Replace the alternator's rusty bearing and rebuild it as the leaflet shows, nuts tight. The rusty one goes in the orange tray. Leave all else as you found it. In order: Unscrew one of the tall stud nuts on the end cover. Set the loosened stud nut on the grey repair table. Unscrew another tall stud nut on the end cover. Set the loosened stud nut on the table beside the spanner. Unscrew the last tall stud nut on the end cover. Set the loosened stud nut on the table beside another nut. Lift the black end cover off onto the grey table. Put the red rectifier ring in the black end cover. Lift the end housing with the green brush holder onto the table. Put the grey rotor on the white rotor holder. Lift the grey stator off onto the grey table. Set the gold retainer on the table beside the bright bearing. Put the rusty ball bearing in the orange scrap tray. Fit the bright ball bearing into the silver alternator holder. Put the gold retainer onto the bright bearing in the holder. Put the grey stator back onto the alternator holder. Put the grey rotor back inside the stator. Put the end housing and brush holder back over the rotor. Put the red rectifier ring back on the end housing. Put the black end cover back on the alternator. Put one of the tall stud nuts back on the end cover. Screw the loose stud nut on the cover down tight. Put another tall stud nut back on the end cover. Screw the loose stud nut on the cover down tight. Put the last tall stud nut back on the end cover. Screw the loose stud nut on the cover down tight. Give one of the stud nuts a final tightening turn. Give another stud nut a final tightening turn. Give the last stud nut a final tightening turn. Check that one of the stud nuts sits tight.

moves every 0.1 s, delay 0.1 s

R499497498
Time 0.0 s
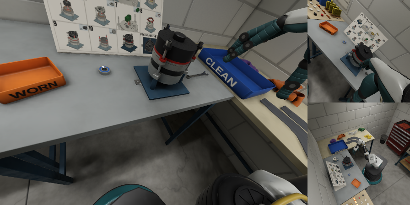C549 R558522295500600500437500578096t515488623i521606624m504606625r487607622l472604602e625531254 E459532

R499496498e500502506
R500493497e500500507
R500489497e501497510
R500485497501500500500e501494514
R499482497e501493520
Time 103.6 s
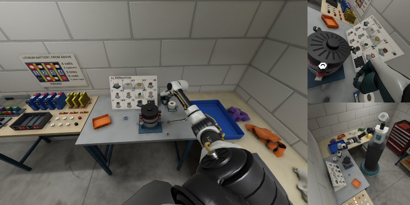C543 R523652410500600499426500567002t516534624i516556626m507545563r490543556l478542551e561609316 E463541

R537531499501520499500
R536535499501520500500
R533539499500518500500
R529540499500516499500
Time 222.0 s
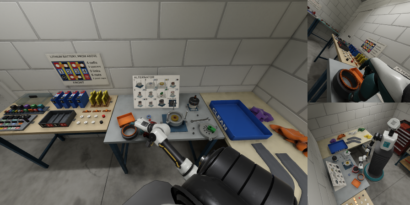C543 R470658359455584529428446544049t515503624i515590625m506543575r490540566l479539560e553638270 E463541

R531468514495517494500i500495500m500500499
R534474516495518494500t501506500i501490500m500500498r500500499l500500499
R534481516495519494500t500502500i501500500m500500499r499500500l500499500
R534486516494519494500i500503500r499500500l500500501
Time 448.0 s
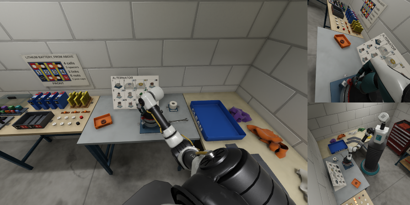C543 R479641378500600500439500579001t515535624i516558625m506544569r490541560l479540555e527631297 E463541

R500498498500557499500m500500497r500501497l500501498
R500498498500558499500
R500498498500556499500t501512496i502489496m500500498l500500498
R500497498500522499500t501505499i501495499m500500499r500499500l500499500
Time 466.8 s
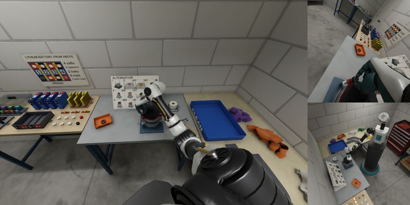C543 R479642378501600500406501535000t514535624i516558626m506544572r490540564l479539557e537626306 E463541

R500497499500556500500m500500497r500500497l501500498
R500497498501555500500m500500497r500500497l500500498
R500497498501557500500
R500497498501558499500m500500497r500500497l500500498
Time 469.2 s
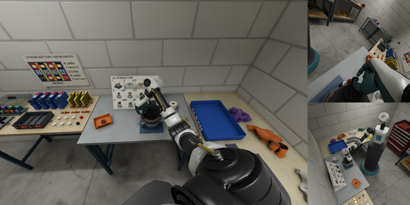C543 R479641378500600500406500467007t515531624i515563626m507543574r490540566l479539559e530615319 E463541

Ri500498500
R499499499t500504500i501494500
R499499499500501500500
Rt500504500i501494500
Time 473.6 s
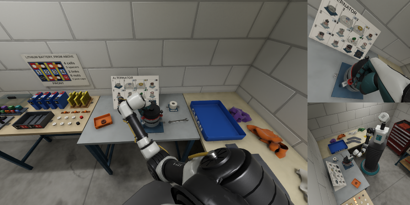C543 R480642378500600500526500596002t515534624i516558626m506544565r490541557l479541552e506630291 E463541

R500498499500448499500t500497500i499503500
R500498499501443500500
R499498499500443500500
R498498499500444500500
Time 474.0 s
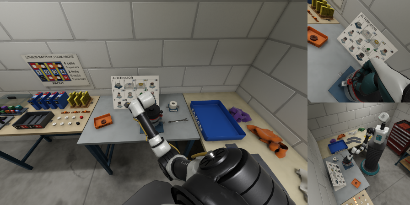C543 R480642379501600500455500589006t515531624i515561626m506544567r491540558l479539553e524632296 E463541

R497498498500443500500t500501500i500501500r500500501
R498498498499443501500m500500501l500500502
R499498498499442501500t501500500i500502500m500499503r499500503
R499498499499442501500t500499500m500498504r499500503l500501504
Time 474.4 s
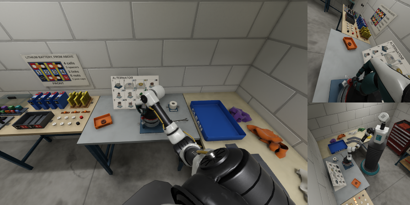C543 R479642378501600500405501531006t515532624i516561626m506544568r491539560l478539554e537624309 E463541

R499498499500446501500t500504500i500495500m500499506r499501506l500500505
R499497499500456501500
R499497498i501494500m500501503
R500497498500504500500t500502500i501496499
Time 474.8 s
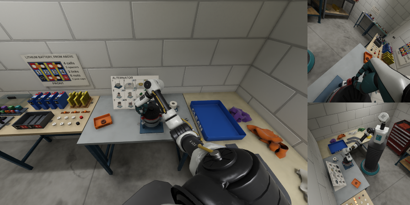C543 R479642378500600500404500472003t515533625i516559626m506543574r490540565l478539559e531615318 E463541

R501498498500529500500t501507498i502492497m500500498r500500499l501500499
R501499498500547500500t501514495i502488495m500500497r500500497l501500497
R501499498500556500500t502515495i502486495m500500497
R500498498500559500500i502485494m500500497r500500497
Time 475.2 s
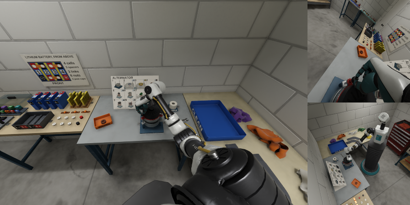C543 R479642378501600500404501527001t514535624i516558626m506544572r490540563l479539557e538623309 E463541

R500498499501558500500t503513496m500500497r500500497l501501498
R499498499501556500500i502484494m500500497l501501498
R500498498501556500500i502485495m500500497r500500497l500500498
R500498498500557500500i502486495m500500497l500500498
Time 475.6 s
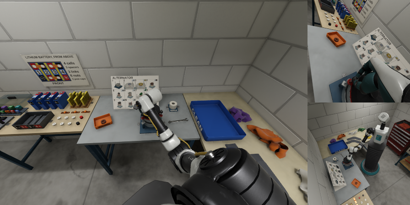C543 R479642378500600500451500587001t514535624i516558625m506544568r490540560l479540554e525632296 E463541

R500498498500558499500m500500497r500501497l500500498
R500498498500559499500
R499498498501550499500t502510497i502490497
R499498499501510499500t500503499i500497499m500500501r500499501
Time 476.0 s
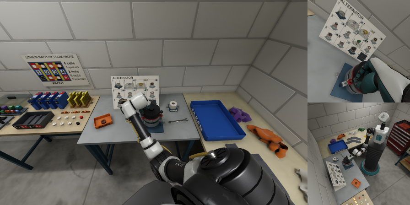C543 R480642378499600500525500597001t514535624i516558626m507544565r490541557l479540552e506630291 E463541

R499498499500468499500t500499500i500501500l500500501
R500498499500446499500t501497500i500503500
R500498499500442500500t500497500i499504500
R499498499500443500500
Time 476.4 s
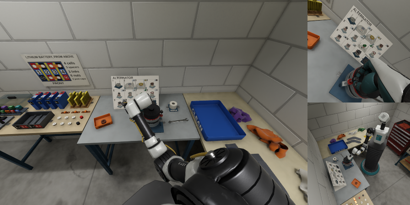C543 R480642379501600500468500595006t515531624i516561626m507544567r490540559l478540553e520632294 E463541

R498497499500445500500
R498497499500444501500i500501500m500499503r500500502l501499502
R498498498500443501500m500498504l501498503
R499498498499442501500m500498504r500501504
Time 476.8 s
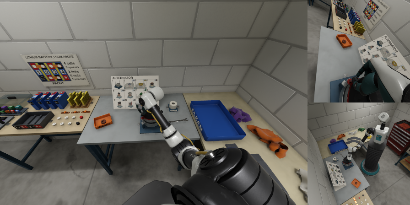C543 R479642378501600500411501545007t514531624i515562626m507543569r490540560l479539555e536626306 E463541

R499498499499441501500m500500502r500500504l500500502
R499497499500449501500t501500500m500500502r500501503l500500502
R499497499500460501500r500500502
R499497498500475500500m500501502r500500502l500500502
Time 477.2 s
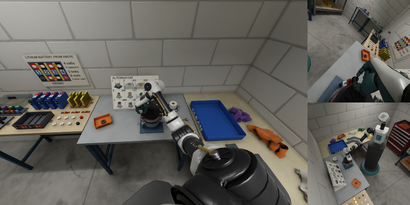C543 R479642378500600500403500476007t515531624i515563626m507542572r490540564l479538558e532616317 E463541

R500497498500489500500
hold
Rm499501501
hold
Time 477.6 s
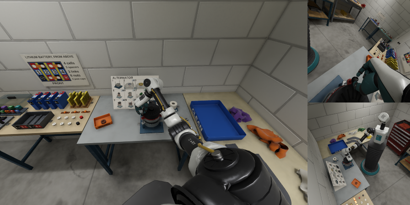C543 R479642378500600500406500467007t515531624i515563626m507543573r491540566l479539559e530615319 E463541

R499499499t500504500i501494500
R499499499500501500500
Rt500504500i501493499
R500498498500501500500t500501500i500497499
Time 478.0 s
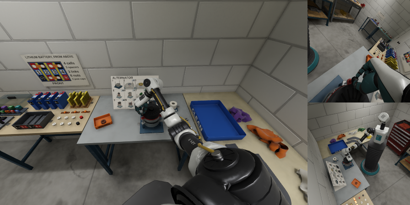C543 R479642378500600500405500468003t515533625i516558626m506544574r491540566l479539559e530615319 E463541

R500498498500505500500t500506498i501492497m500500499r500500499
R500498499500515500500t501512496i502488496m501500497r500500497l501501498
R500498499500525500500t501515495i502486495
R501498499500532500500m500500497r500500497l501501497
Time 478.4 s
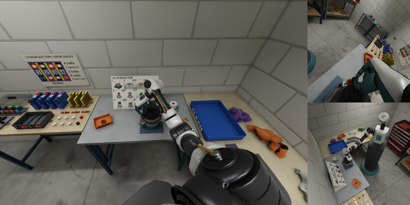C543 R479642378500600500401500486001t515534624i516557626m507544572r491540563l479539557e534617316 E463541

R501498499500534500500t502514496i502486495m500500497r500500497
R500498499501533500500m500500497l500500498
R500498499501528500500m500500497r499500497l500500498
R500498499500516500500
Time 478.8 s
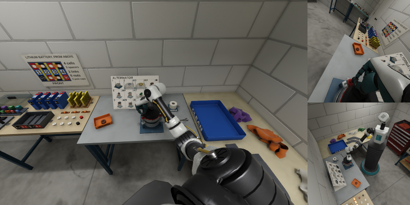C543 R479642378500600500405500530001t514534624i516557626m507544568r490540560l479540555e538624309 E463541

R500498499500506500500m500500497r500501497l500501498
hold
hold
R500498498500504500500t504517494i503483493m500501498r499501499l500501498
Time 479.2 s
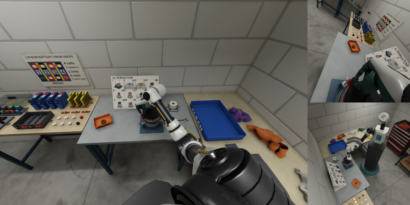C543 R479642378500600500406500535001t514534624i516557626m507544565r490541558l479541553e538624308 E463541

R500498498500508500500t505525490i505474488m500501498
R500498498500510500500t505526489i504473487r500501499
R500498498500511500500t505527488i504472486m500500499r500501499
R500498499500513499500
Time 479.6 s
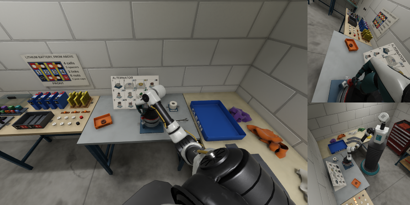C543 R479642378500600500412500547001t514535624i517557626m507545563r490542557l478542551e537626306 E463541

R500498498500515499500r500501499
R500498498500515500500
R500498499500515500500
R500498499500516500500t508527488
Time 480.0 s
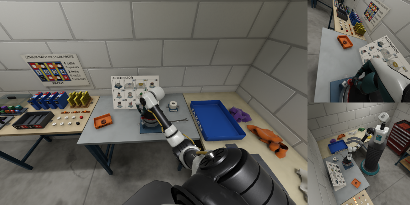C543 R479642378500600500423500564000t512535624i517557626m507545563r490543556l478542551e534628302 E463541

R500498499501517499500
R500498499501517499500
R500498498500517500500t509527488
R500498498500517500500
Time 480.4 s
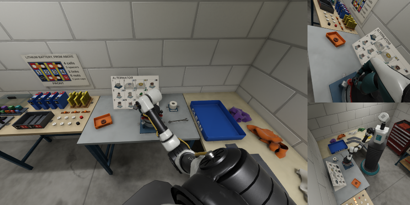C543 R479642378500600500441500580000t513535624i518557626m507545563r490543556l478542551e529631298 E463541

R500498499500518500500
R500498499500518499500
R500498498500516499500
R500498498500513500500t510527488i504473487
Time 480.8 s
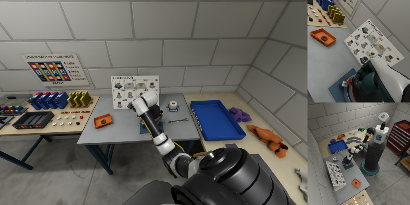C543 R479642378500600500461500592000t512535624i518557626m507545563r490543556l478542551e522632295 E463541

R500498499500494500500
hold
Rt512528488
hold
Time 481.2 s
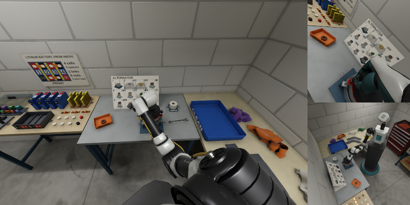C543 R479642378500600500457500590001t514535624i516557626m507545563r490543556l478542551e523632295 E463541

hold
Rt505515495i503486495
Rt499500500i500499500
Rt499498500i499502500
Rt500496500i499504500
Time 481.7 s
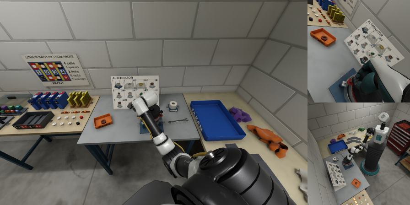C543 R479642378500600500457500590003t514534624i517558626m507545563r490543556l478542551e523632295 E463541

Rt501496500i499505499m500500502r500499502l500499501
Ri499505499m500500504r500497503l501497503
Rt501499500i499503500m500499504r500498506l501498505
Ri500501500m500499507r500499504l500499503
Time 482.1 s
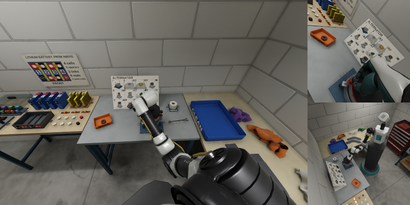C543 R480642378500600500457500590009t514530624i515563625m507545566r490541558l479539553e523632295 E463541

R499494498l500500502
R499485499i500499500m500501504r500500502l500501503
R503477500500498500500m500500502
R510474501500493500500m499500502r500500502l500500503
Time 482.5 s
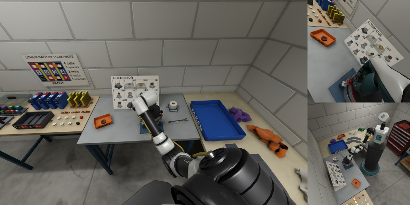C543 R479638378500600500457500590009t515530624i515564625m507544572r490540562l478539557e523631298 E463541

R518477502500488500500r500500502
R524483503500484500500m500500502r500500502
R527489503500482500500m500500501r500500502l501500501
R527493503500481500500
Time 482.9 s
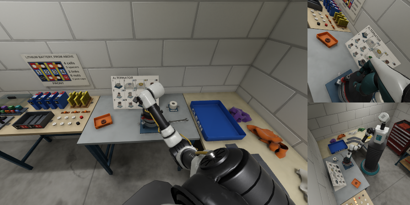C543 R487631380500600500441500581009t515530624i515564626m506544574r490540565l478539559e541626306 E463541

R525495503500482500500
R524497502500482500500
R524499502500481501500
R524501503500481501500
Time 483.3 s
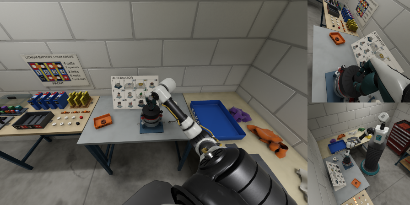C543 R497630381501600500422500563009t515530624i515563626m506544574r490540566l479539560e563615311 E463541

R525504504500482500500
R526507504500482500500
R524512503500483500500
R519517502500486501500
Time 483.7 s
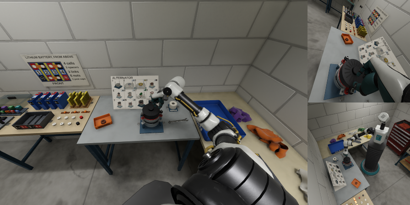C543 R508633383501600501409500541009t515530624i515563626m506544574r490540566l479539560e576603312 E463541

R513520501500490501500
R506519501
R500513500
R499506499500500499500
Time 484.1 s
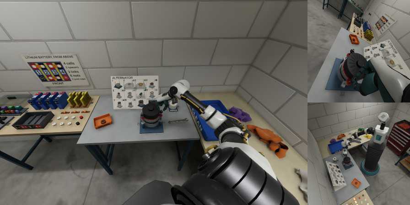C543 R512641384499600500405499530009t515530624i515563626m506544574r490540566l479539560e577603311 E463541

hold
hold
R499498499
Ri500499500
R498498499500496500500t500501500
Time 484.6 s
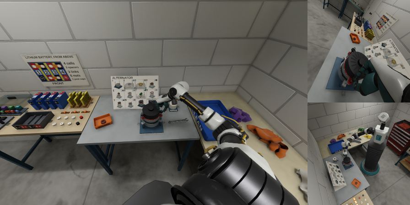C543 R512642384500600500405500530009t515530624i515563626m506544574r490540566l479539560e576604311 E463541

R498498500500492500500t500505500i500495500
R498499500500489500500i501494500
R499499499500490500500t500504500i501494500
R499498499500493500500t500499500i501494500
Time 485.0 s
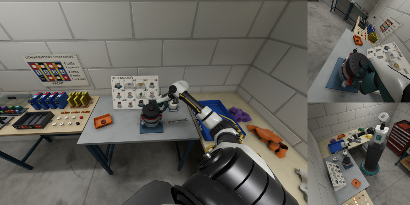C543 R512642384500600500402500518003t515533625i516558626m506544574r490540566l479539560e573605313 E463541

Rt501506498i501494498
Rt502516494i503484493m500500497r500500498l500500498
Rt503527489i505476488r500500497
Rt503528488i505474487m500500497l501500497
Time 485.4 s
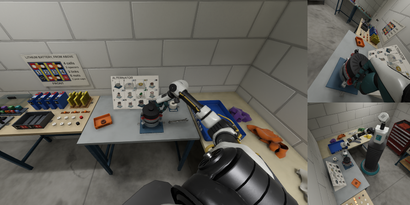C543 R512642384500600500401500515001t515534624i516556625m506544572r490540564l479539558e572605313 E463541

R500498498500502500500m500500497r500500497
R500498499500506500500m500500497r500500497l501500497
R500498499500510500500m500500497
R500498499500512500500m500500497r500500497l500500498
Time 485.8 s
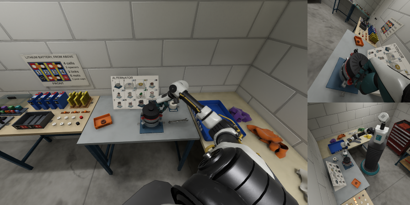C543 R512642384500600500403500522000t514535624i516556625m506544569r491540561l480539555e574604312 E463541

R500498499500511500500m500500497l500500498
R500498499501508500500m500500497r499501497l500500498
R500498499501505500500
R500498499500505500500t506527489m500500497l500501498
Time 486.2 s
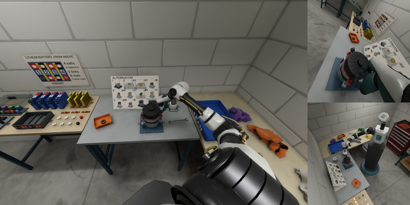C543 R512642384500600500406499534000t513535624i516556625m506544565r490541558l479540553e577604311 E463541

R500498499500505500500
R500498499500505499500m500501498r500501499
R500498499500507499500
R500498499500511500500r500501499l500501499
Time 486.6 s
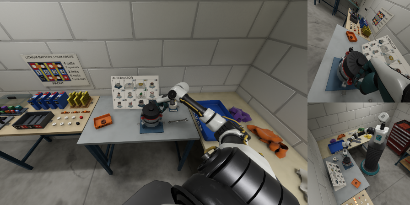C543 R512642384500600500409500541001t514535624i516556625m506545563r490541557l479540552e578604310 E463541

R500498499500512500500
R500498499500509500500
R500498499500507500500
R500498499500506500500
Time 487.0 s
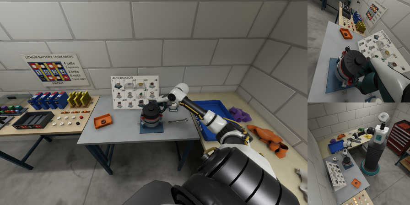C543 R512642384500600500415500553001t514535624i516556625m506545563r490542556l478541551e580604308 E463541

R500498499500506500500
R500498499500506500500
R500498499501506499500
R500498499501506499500
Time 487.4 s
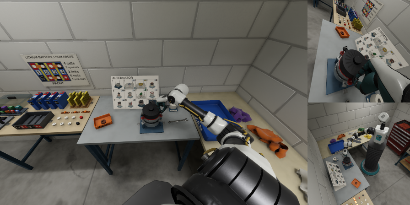C543 R512642384500600500420500560001t514535624i516556625m506545563r490542556l478541551e580605307 E463541

R500498499500498500500
hold
hold
R500498499500500500500
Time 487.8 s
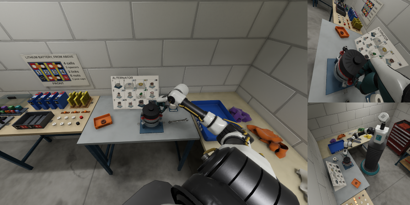C543 R512642384499600500419500559001t514535624i516556625m506545563r490542556l478541551e580605307 E463541

hold
R500498499500502500500
R500498499500505500500t507527489r500501500
R500498499500508500500
R500498499500511500500
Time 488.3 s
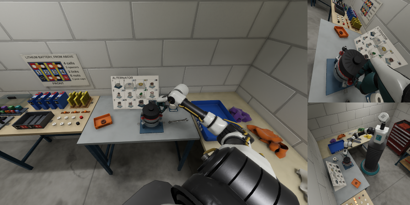C543 R512642384499600500422499562001t514535624i516556625m506545563r490542556l478541551e580605307 E463541

R500498499500511500500
R499498499500509500500
R499498499500507500500
R500498499500505500500
